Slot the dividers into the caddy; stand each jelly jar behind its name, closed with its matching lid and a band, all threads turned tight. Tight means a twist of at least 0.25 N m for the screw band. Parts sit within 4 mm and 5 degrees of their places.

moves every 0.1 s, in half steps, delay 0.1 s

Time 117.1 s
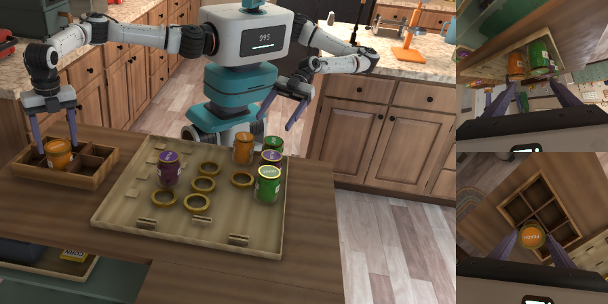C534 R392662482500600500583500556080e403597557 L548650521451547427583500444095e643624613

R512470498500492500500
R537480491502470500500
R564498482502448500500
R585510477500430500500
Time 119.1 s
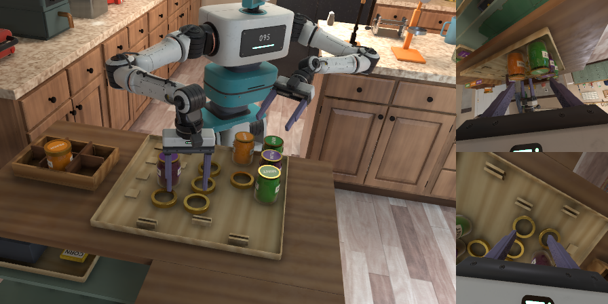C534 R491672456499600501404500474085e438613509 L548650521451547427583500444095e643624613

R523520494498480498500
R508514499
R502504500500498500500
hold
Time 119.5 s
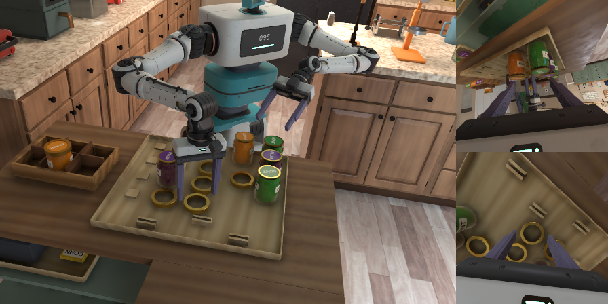C534 R494675456500600500407500464085e440614508 L548650521451547427583500444095e643624613

hold
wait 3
R498500500
hold
hold
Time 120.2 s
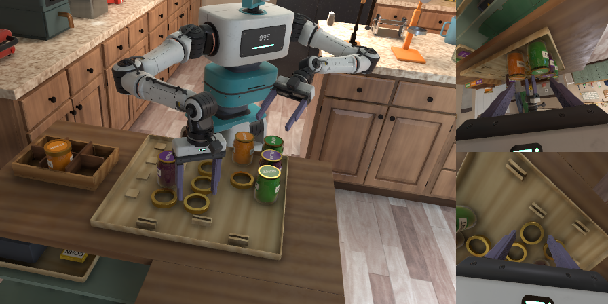C534 R494674456500600500406500465085e440614508 L548650521451547427583500444095e643624613

hold
R500522500
R500540498
R500538498
R500526500500500500478
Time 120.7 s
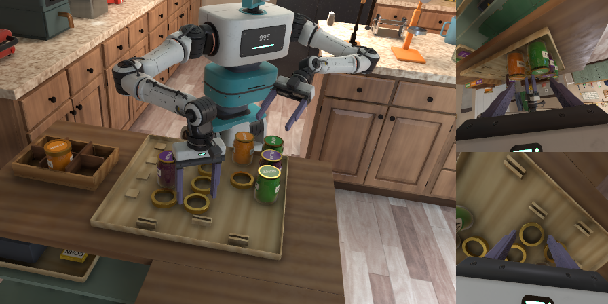C534 R494680455500600500407500465085e440616508 L548650521451547427583500444095e643624613

R500514502
R500506500
hold
hold
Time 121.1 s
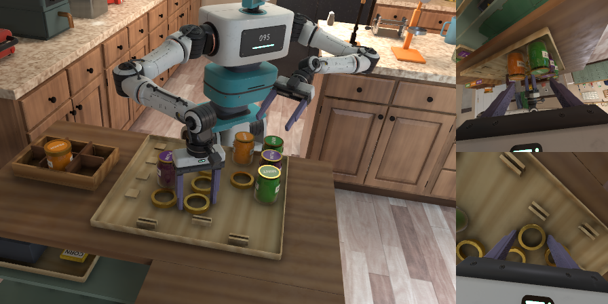C534 R494683455500600500407500464072e440616508 L548650521451547427583500444095e643624613

hold
hold
hold
R500480500
R502456502
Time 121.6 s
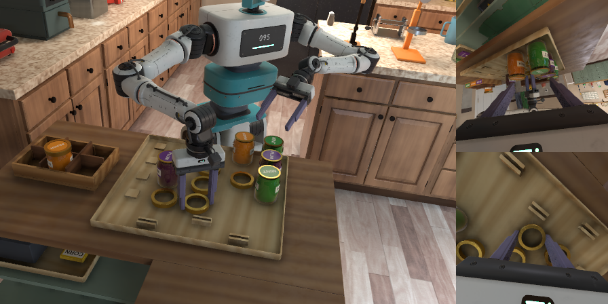C534 R494681455500600500407500465071e440616508 L548650521451547427583500444095e643624613

R511426502500498500500
R523408506500494500500
R556420516500488500500
R588442527500482500500
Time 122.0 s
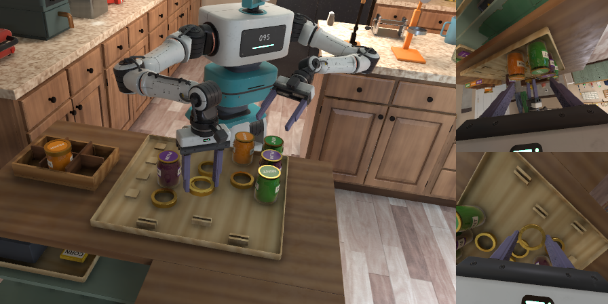C534 R500664457501600500408500460071e444612505 L548650521451547427583500444095e643624613

R605462532500476502500e572490471
R612474533500474500500e575486474
R612480533502474500500
R609480531500476500500e582478481
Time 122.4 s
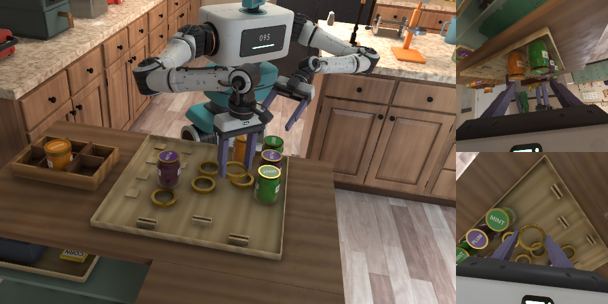C534 R524657464500600500418500443071e462610499 L548650521451547427583500444095e643624613

R599484529500478498500e571476489
R580486524500482498500
R549500514500488498500
R523512506
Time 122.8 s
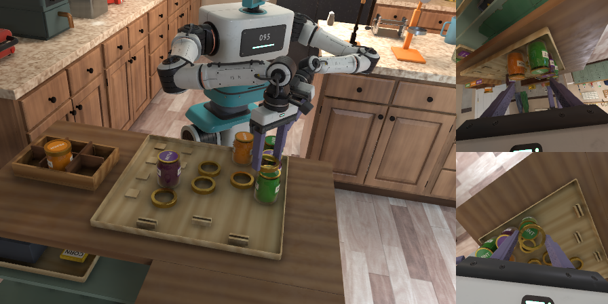C534 R542654469500600500426500432071e475606498 L548650522451547427583500444095e643624613

R506512501
hold
hold
hold
R502514500
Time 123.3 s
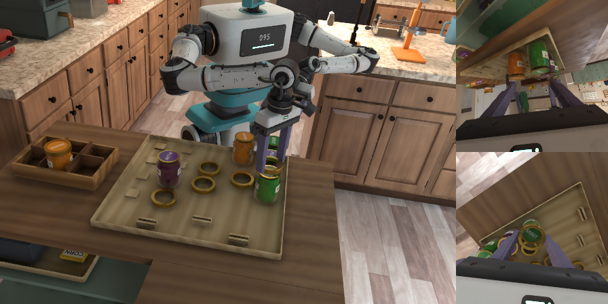C534 R543656469500600500426500432071e475607498 L548650521451547427583500444095e643624613

R502528500
R502526500
R500518498500502500500
R500510500500518500500
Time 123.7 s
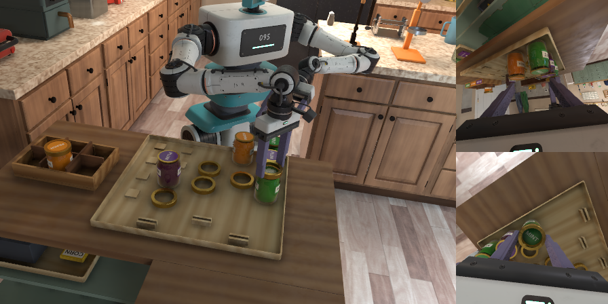C534 R543660469500600500426500432071e475610498 L548650521451547427583500444095e643624613

R500502500500540500500
R500502500500568500500
R500502500500594500500e502502500
R500502502500604500500
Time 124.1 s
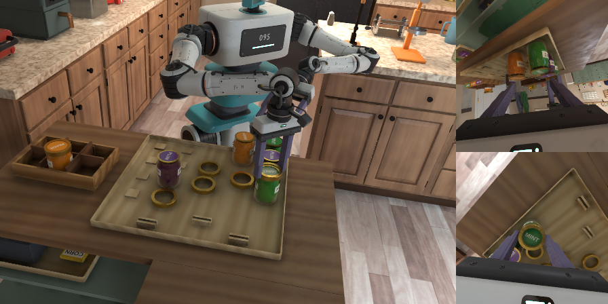C534 R543661469500600500406500467071e476610498 L548650521451547427583500444095e643624613

R500502502500606500500
R502502500500608498500e496502501
R502502500500610498500
R500502500500610500500
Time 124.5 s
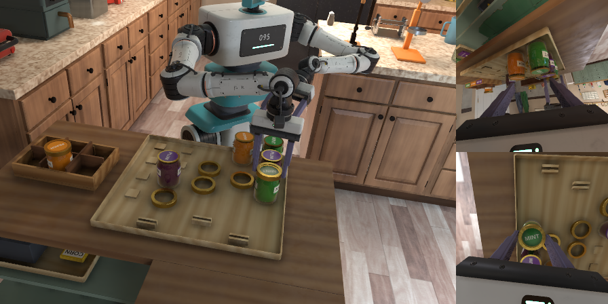C534 R543661469500600500412500548071e475611498 L548650521451547427583500444095e643624613

R502502500500608500500
R502502500500608500500e498500500
R500502498500608500500
R500502498500608500500
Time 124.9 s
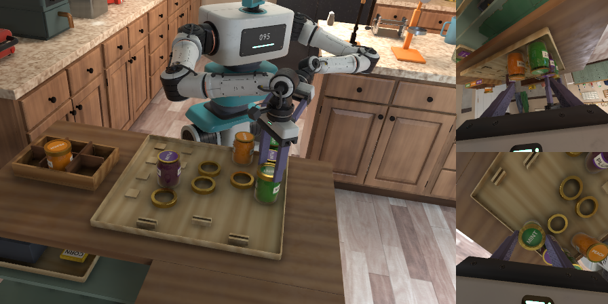C534 R543662469500600500477500597071e476612498 L548650522451547427583500444095e643624613

R500502498500608500500
R500502498500610500500
R500502500500610500500e500502500
R500502500500608500500
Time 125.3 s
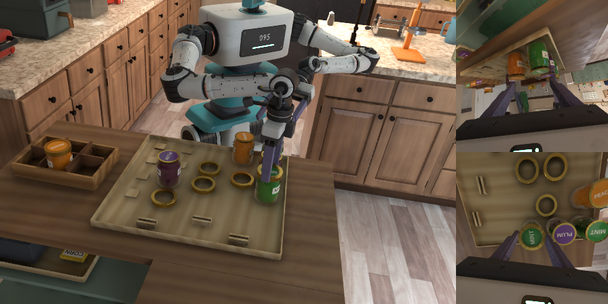C534 R543662469500600500557500582071e476613498 L548650521451547427583500444095e643624613

R498502500500608500500
R500502500500608500500
R500502500500608500500e502502500
R500502500500608500500
